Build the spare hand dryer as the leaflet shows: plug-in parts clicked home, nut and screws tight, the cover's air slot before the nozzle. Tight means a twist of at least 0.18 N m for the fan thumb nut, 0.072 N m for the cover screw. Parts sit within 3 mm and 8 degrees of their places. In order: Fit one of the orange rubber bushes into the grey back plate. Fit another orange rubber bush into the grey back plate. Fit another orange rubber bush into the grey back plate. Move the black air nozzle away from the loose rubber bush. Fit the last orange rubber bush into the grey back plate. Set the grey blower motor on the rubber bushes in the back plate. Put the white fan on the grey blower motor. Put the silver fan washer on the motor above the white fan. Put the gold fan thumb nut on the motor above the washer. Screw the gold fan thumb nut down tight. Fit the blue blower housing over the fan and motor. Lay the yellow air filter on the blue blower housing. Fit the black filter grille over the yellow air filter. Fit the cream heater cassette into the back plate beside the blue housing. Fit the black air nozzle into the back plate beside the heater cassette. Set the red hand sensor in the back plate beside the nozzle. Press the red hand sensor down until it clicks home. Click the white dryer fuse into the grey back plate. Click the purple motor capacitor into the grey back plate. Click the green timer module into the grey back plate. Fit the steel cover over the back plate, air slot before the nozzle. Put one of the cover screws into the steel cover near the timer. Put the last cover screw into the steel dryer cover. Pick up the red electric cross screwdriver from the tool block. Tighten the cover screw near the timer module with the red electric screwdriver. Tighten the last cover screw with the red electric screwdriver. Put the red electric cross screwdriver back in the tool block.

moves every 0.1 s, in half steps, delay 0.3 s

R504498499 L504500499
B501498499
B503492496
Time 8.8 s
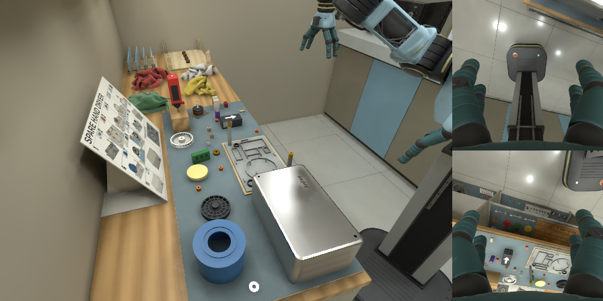C539 R591576494500600500554500416112t519434631i519566631m481566631r481434631e583524418 L600583326500600500446500584112t519566631i519434631m481434631r481566631e658537277

L502498500 B507483493
R497502504 B510474489
B514466485
B516459481
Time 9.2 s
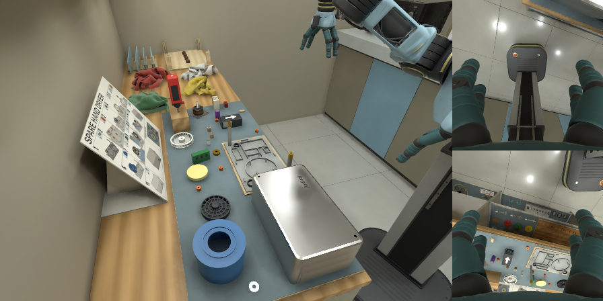C539 R591576495500600500553500415112t519434631i519566631m481566631r481434631e582524420 L599583327500600500447500584112t519566631i519434631m481434631r481566631e657537278

B519453478
B520447476
B522442474
B524439473
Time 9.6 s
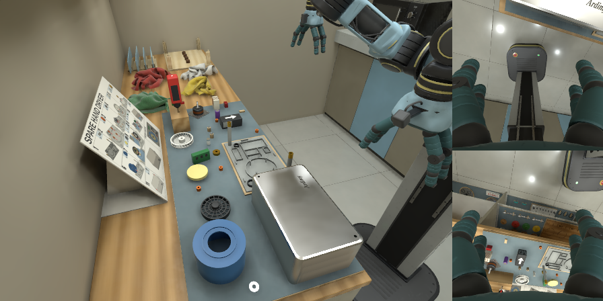C539 R583576509500600500550500413112t519434631i519566631m481566631r481434631e572525432 L583583341500600500450500587112t519566631i519434631m481434631r481566631e641537287

B525437471
B525436471
B524436471
B524437472
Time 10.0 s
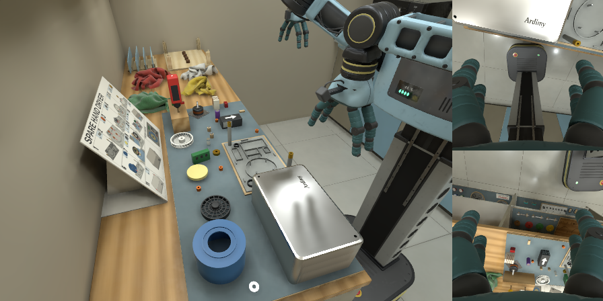C539 R572576532500600500543500410112t519434631i519566631m481566631r481434631e557524455 L560583364500600500457500590112t519566631i519434631m481434631r481566631e615537305

B523440473
B522444475
B520449477
B518455479
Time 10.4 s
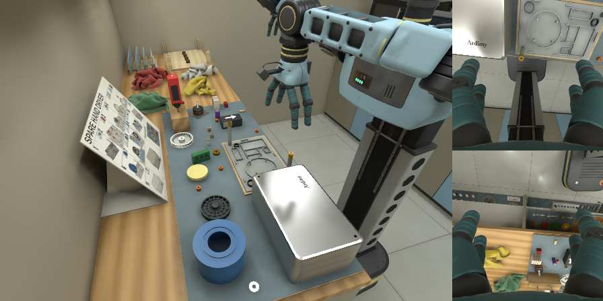C539 R563576558500600500535500406112t519434631i519566631m481566631r481434631e541524482 L537583392500600500465500593112t519566631i519434631m481434631r481566631e587537328

B515462483
B512470486
B508478490
B505487494
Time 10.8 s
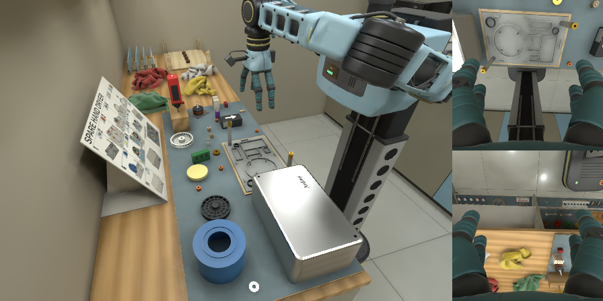C539 R557577579500600500529500404112t519434631i519566631m481566631r481434631e530524505 L520583414500600500471500596112t519566631i519434631m481434631r481566631e565537349

hold
hold
hold
hold
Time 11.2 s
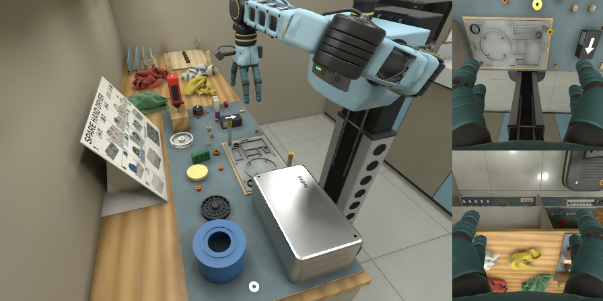C539 R555577587500600500527500404112t519434631i519566631m481566631r481434631e526524516 L514583424500600500473500596112t519566631i519434631m481434631r481566631e556537358

hold
hold
L502500500
hold
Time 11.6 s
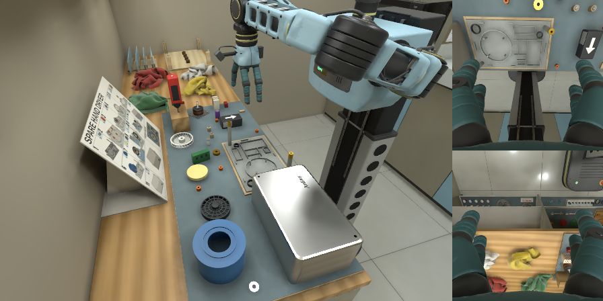C539 R555576586500600500527500404112t519434631i519566631m481566631r481434631e525524517 L515583423500600500473500596112t519566631i519434631m481434631r481566631e556537359

hold
hold
hold
hold
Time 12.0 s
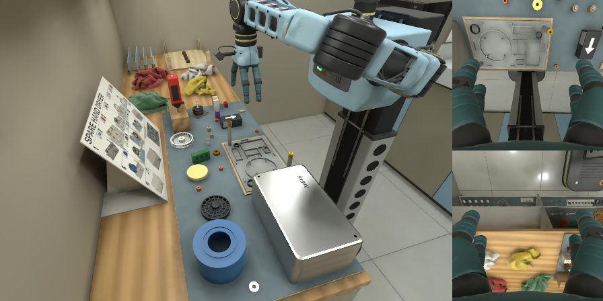C539 R555576586500600500527500404112t519434631i519566631m481566631r481434631e525524517 L515583423500600500473500596112t519566631i519434631m481434631r481566631e556537359

R509496498500504498500
R527486489497516493500e500500500
R557470478493538482500e501498504
R595448461490568468500e505496507
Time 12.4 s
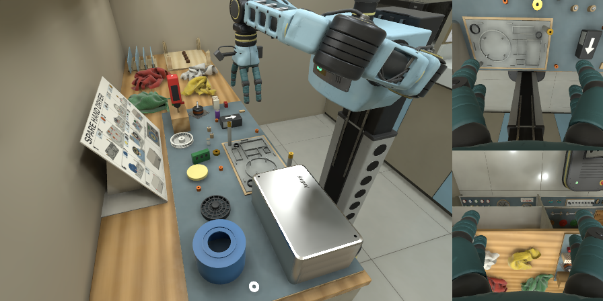C539 R555576587500600500527500404112t519434631i519566631m481566631r481434631e525524517 L515583423500600500473500596112t519566631i519434631m481434631r481566631e556537359

R629422439488598453500e506496511
R653396411491628437500e508496514
R665368380494652424500e507496516
R658346350501670409500e509496518
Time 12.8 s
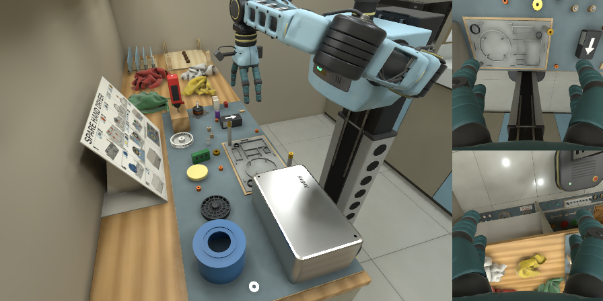C539 R565571583510599495504495400112t519434631i519566631m481566631r481434631e526524517 L515583423500600500473500596112t519566631i519434631m481434631r481566631e556537359

R636330326505682397500e509496518
R605326310510686390500e509496518
R567330307511680384500e509498518
R530344316511668386500e507500518
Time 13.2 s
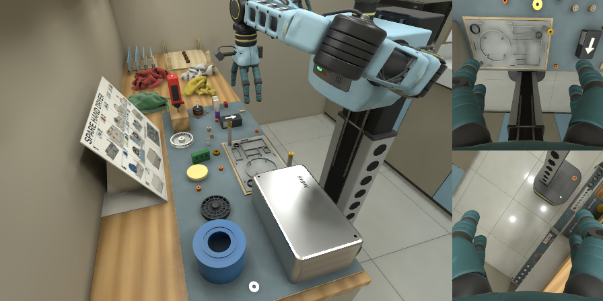C539 R590550563536589472428508431112t519434631i519566631m481566631r481434631e527523519 L515583423500600500473500596112t519566631i519434631m481434631r481566631e556537359

R500366337508646394500e505500515
R484392369503620409500e504502513
R480422403499590431500e502502511
R483452440498558455500e500502508
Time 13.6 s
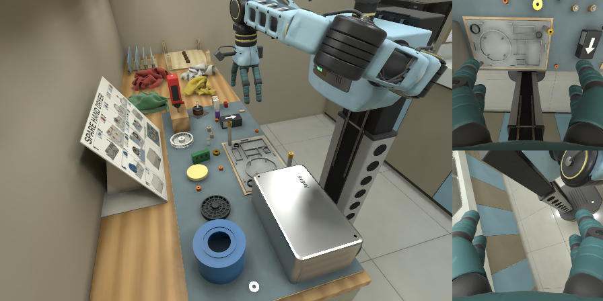C539 R601523532539568438422560518112t519434631i519566631m481566631r481434631e529521521 L515583423500600500473500596112t519566631i519434631m481434631r481566631e556537359

R492476468
R498490487
hold
R502498498498502500500
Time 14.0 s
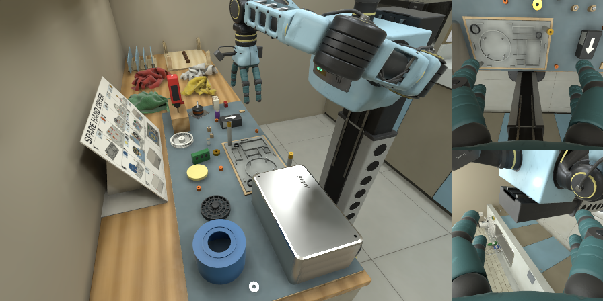C539 R597511517528557422466581547112t519434631i519566631m481566631r481434631e530521523 L515583423500600500473500596112t519566631i519434631m481434631r481566631e556537359

hold
hold
R503498494500502500500
R501494484500506498500
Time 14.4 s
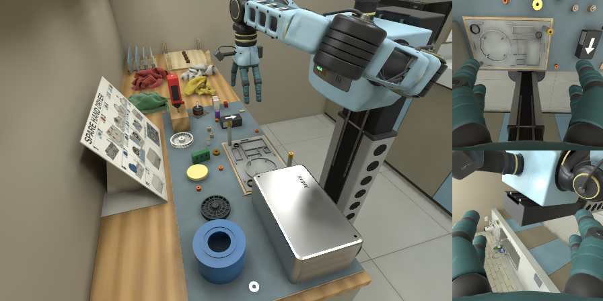C539 R596510516527555421469583547112t519434631i519566631m481566631r481434631e530521523 L515583423500600500473500596112t519566631i519434631m481434631r481566631e556537359

R496486465503516493500e499508508
R487478439506526487500e497516518
R473472414510540481500e497522526
R451470389510550478500e496528534
R424474372513562472500e497534540
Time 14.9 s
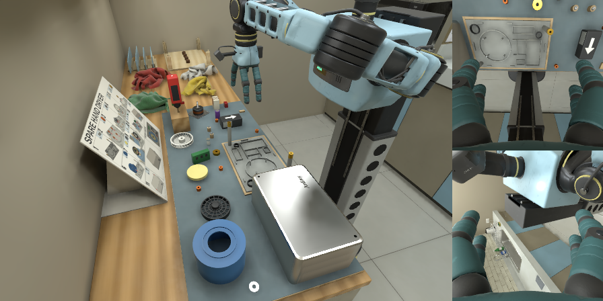C539 R596509514525555420472583548112t519434631i519566631m481566631r481434631e530521524 L515583423500600500473500596112t519566631i519434631m481434631r481566631e556537359

R390484359518572469500e497540546
R354506355522578468500e500546553
R318534362529584467500e503552558
R290570382535586466500e507556562
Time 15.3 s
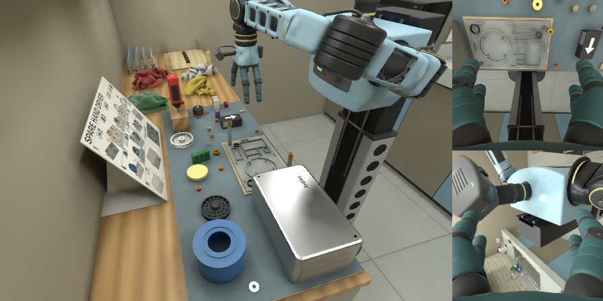C539 R589505498511558419495581558112t519434631i519566631m481566631r481434631e529525528 L515583423500600500473500596112t519566631i519434631m481434631r481566631e556537359

R271608410539586465500e513560563
R264644446543584465500e518564566
R270674488547578468500e526564568
R287696527546572470500e535558565
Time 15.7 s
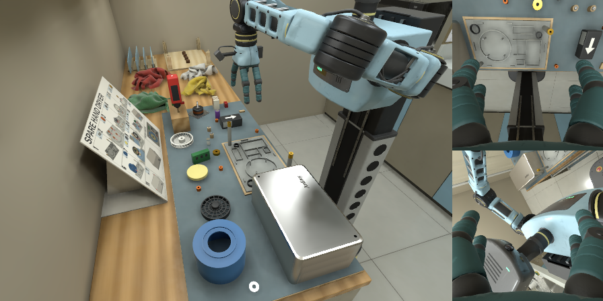C539 R561509476490570430537568563112t519434631i519566631m481566631r481434631e530532536 L515583423500600500473500596112t519566631i519434631m481434631r481566631e556537359

R315708563546564470500e542556567
R349712590546556472500e547554564
R385708607544548474500e549548556
R420696613539538477500e548544548
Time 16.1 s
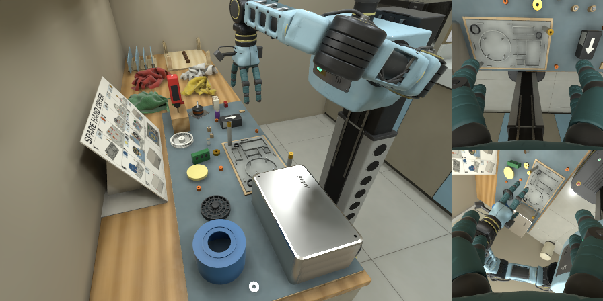C539 R523534471481588457574542553112t519434631i519566631m481566631r481434631e533542546 L515583423500600500473500596112t519566631i519434631m481434631r481566631e556537359

R451678611535530478500e545540541
R475652599530524479500e540532534
R493622582524518482500
R502586557517512487500
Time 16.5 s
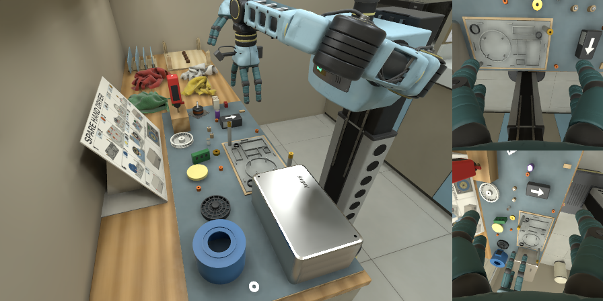C539 R501568487489598483592517536112t519434631i519566631m481566631r481434631e540550556 L515583423500600500473500596112t519566631i519434631m481434631r481566631e556537359

R506552536511506494500
hold
hold
hold
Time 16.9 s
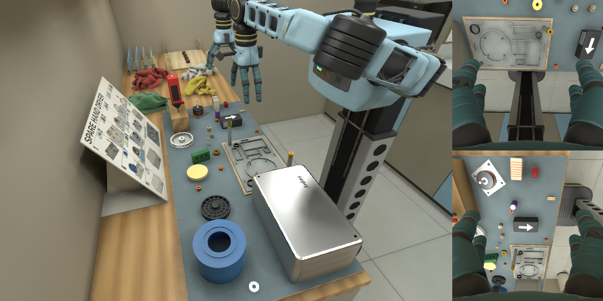C539 R498590502499600497596502527112t519434631i519566631m481566631r481434631e546555560 L515583423500600500473500596112t519566631i519434631m481434631r481566631e556537359

hold
hold
hold
R505498497
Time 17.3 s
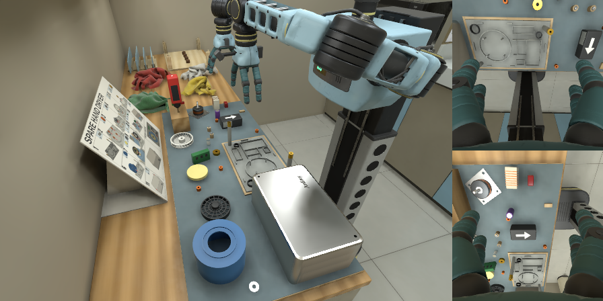C539 R499594505500600500597500526112t519434631i519566631m481566631r481434631e548556561 L515583423500600500473500596112t519566631i519434631m481434631r481566631e556537359

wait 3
L506500503500496498500t500497500i500504500m500504500r500496500
L508502510500492498500t500488500i500512500m500512500r500488500
L513504519501488496500t500488500i500512500m500512500r500488500
L514506525503484494500t500489500i500511500m500511500r500489500
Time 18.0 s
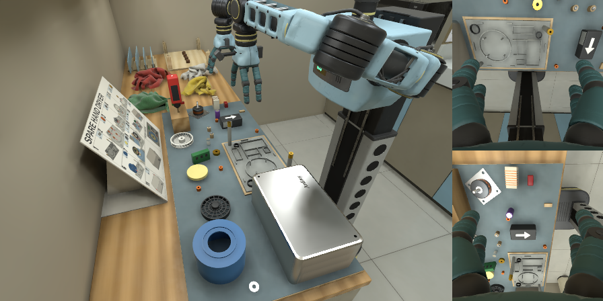C539 R499593504500600500597500526112t519434631i519566631m481566631r481434631e548556561 L515583423500600500473500596112t519566631i519434631m481434631r481566631e556537359

L516508532503482493500t500489500i500511500m500511500r500489500
L520512536504478491500t500489500i500511500m500511500r500489500
L521514539504476491500t500489500i500511500m500511500r500489500
L521516539506476491500t500489500i500511500m500511500r500489500
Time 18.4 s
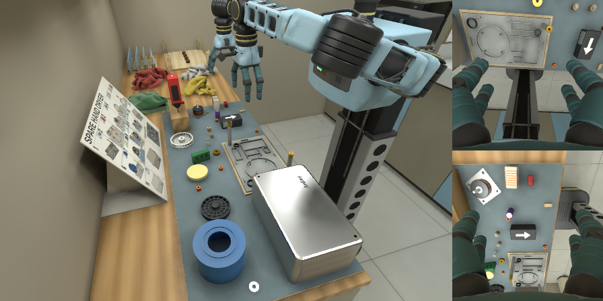C539 R499594504500600500597500526112t519434631i519566631m481566631r481434631e547556561 L516584426503600501466500594088t519552631i519447631m481447631r481553631e555537361

L521518539506476491500t500489500i500511500m500511500r500489500
L521522539506476491500t500488500i500511500m500511500r500489500
L521524539506474491500t500488500i500512500m500512500r500488500
L521526539508474491500t500489500i500512500m500512500r500488500
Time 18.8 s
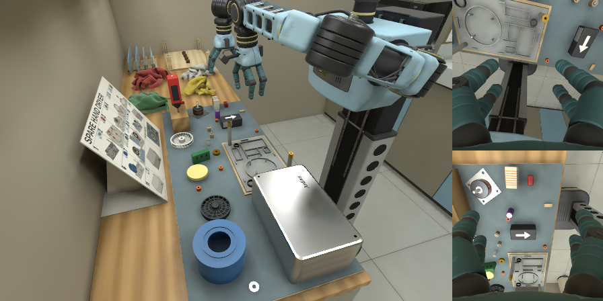C539 R499594504500600500597500526112t519434631i519566631m481566631r481434631e547556561 L519587433508600503454501589061t519538631i519460632m481460632r481540631e553538365

L521528539508474491500t500494500i500507500m500507500r500493500
L521530539508476491500t500496499i500506499m500506499r500494499
L521534539508476491500t500497499i500505499m500505499r500495499
L521538539507476493500t500493498i500511497m500511497r500489497
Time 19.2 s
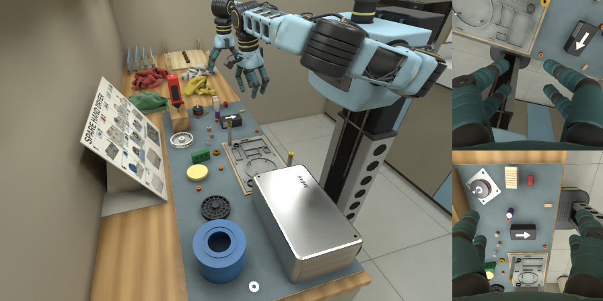C539 R499594504500600500597500526112t519434631i519566631m481566631r481434631e547556561 L522590439512599507444501583037t519525632i519472632m481472632r481528632e552539367

L523544539507476493500t500498499i500503499m500503499r500497499
L521548539509474494500t500502501i500499501m500499501r500501501
L521554539509476494500
L521558539509476494500i500498501m500498501r500502501
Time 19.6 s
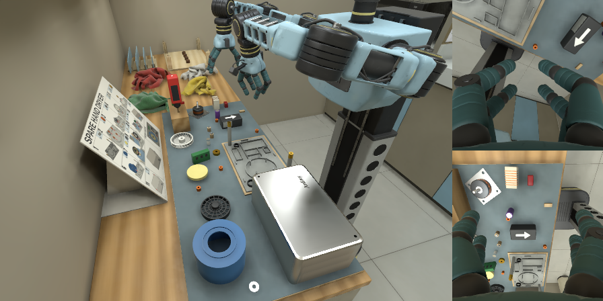C539 R499594504500600500597500526112t519434631i519566631m481566631r481434631e547556561 L525595445515598513433501574023t519519630i519480630m481480630r481521630e550542369

L520564536509478496500
L518568532509478496500
L515572527507482495500
L516574523507484497500
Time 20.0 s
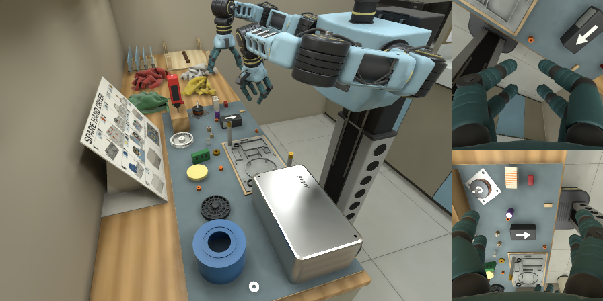C539 R499593504500600500597500526112t519434631i519566631m481566631r481434631e547556561 L528604452517597519423501564025t519521631i519479631m481479631r481521631e548546371

L513574519505486497500
L512576514504488499500
L510574510
L509572508502494500500
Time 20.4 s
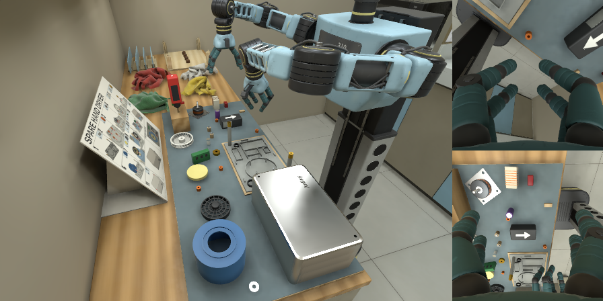C539 R499593504500600500597500526112t519434631i519566631m481566631r481434631e547556561 L530616457517595525417501556026t519521631i519479631m481479631r481521631e547552372

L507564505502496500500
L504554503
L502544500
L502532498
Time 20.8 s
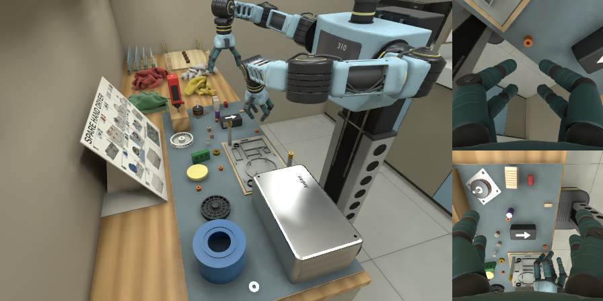C539 R499593504500600500597500526112t519434631i519566631m481566631r481434631e547556561 L532628460517595527414501551026t519521631i519479631m481479631r481521631e546558374

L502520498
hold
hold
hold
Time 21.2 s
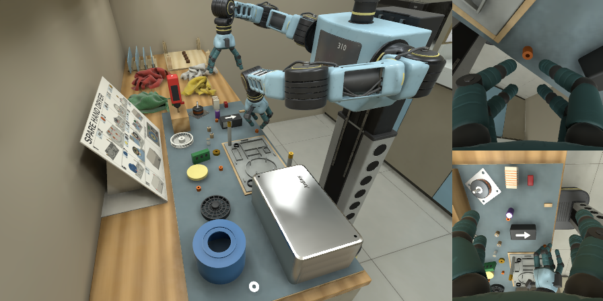C539 R499594504500600500597500526112t519434631i519566631m481566631r481434631e547556561 L532637460517595528413501550026t519521631i519479631m481479631r481521631e546562375

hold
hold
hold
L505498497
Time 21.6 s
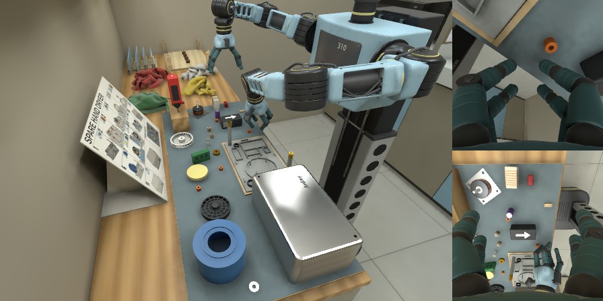C539 R499594504500600500597500526112t519434631i519566631m481566631r481434631e547556561 L532637460516595528413500550026t519521631i519479631m481479631r481521631e546563375

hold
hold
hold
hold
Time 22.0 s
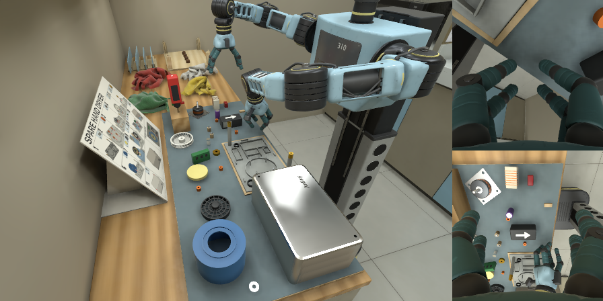C539 R499594504500600500597500526112t519434631i519566631m481566631r481434631e547556561 L532637460516595528413500550026t519521631i519479631m481479631r481521631e546562375

R500502520 L493494495495488503500
R500510543 L481490490491476504500e498474510
R497524569500500498500 L468486486482458507500
R497538581 L459482482476446508500
R497546569 L451482479472438509500
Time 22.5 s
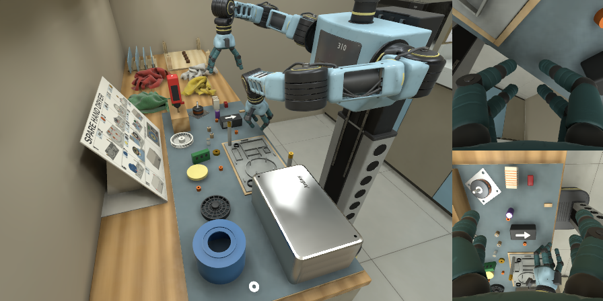C539 R499594505500600500597500526112t519434631i519566631m481566631r481434631e548556561 L532637460516595528413500549026t519521631i519479631m481479631r481521631e546562375

R499546547 L447482478470434509500
R500534520 L446486476469434504500
L446488476467434502500
L445496478470434498500
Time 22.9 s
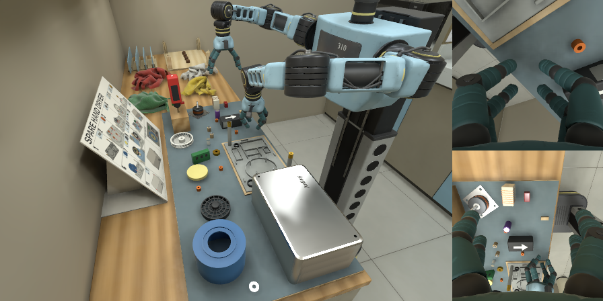C539 R498599517501600500597499526112t519434631i519566631m481566631r481434631e555559565 L525635457506598519403501524026t519521631i519479631m481479631r481521631e545555378

L449506480470438496500
L462522485478454496500
L478532490486470497500
L491530494
